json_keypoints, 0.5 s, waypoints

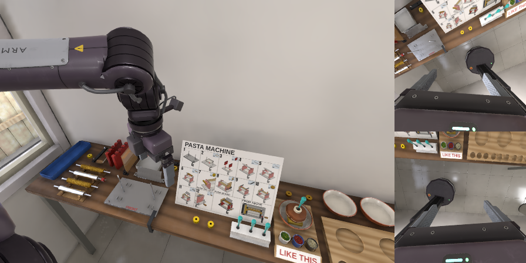R 375 -279 438, 0 0 -100, 34 -94 0, 110. L 374 280 439, 0 0 -100, -34 -94 0, 110. Base. Head 27 37. Camera 132 38 801, 71 36 -61, 45 -89 0
{"right": {"points": [374.8, -279.1, 557.6, 352.7, -217.6, 437.8, 397.1, -339.7, 437.4]}, "left": {"points": [374.0, 280.6, 558.5, 351.4, 219.1, 438.8, 395.8, 341.3, 438.3]}, "base": [0.0, 0.0, 0.000], "head": [0.470, 0.652]}

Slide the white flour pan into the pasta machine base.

{"right": {"points": [376.0, -278.5, 557.4, 353.7, -217.1, 437.7, 398.2, -339.2, 437.2]}, "left": {"points": [375.0, 280.8, 558.0, 352.6, 219.5, 438.2, 396.9, 341.7, 437.9]}, "base": [45.8, 65.4, 0.064]}
